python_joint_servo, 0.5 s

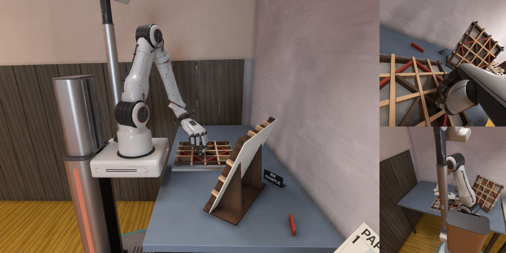R joints -63 20 135 -69 63 133, 348 233 63, 6 -6 -100, 71 -70 8, 12, tips 22 50 177, 34 83 178, 8 84 178, -14 57 93, -30 55 84. Torso joints 576. Base. Camera 355 -892 554, -5 95 -29, 100 4 -3
arm.servo_j([-1.107, 0.341, 2.364, -1.197, 1.101, 2.329])
arm.gripper.move(0.012)
arm.move_thumb(0.022, 0.050, 0.177)
arm.move_index(0.034, 0.083, 0.178)
arm.move_middle(0.008, 0.084, 0.178)
arm.move_ring(-0.014, 0.057, 0.093)
arm.move_little(-0.030, 0.055, 0.084)
torso.move(0.576)
base.move(0.000, 0.000, 0.000)

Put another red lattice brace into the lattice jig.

arm.servo_j([-0.942, 0.347, 2.255, -1.264, 1.094, 2.159])
arm.gripper.move(0.013)
arm.move_thumb(0.022, 0.049, 0.176)
arm.move_little(-0.030, 0.056, 0.083)
